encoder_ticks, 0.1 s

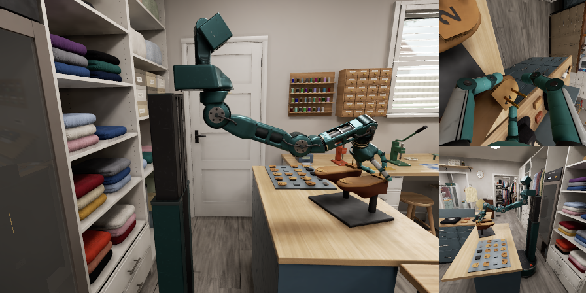R joints 0 63 51 28 -101 39, 773 59 1118, 69 5 -72, 56 -67 49, 66, tips 0 -30 153, 23 13 153, -59 34 153. Torso joints 737. Base. Camera 124 -897 1433, -4 98 -21, 100 4 -2
2048,2763,2627,2372,895,2489,66,0,-30,153,23,13,153,-59,34,153,737,0,0,2048

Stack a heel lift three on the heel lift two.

2047,2783,2645,2376,861,2506,66,0,-30,153,23,13,153,-59,34,153,737,0,0,2048
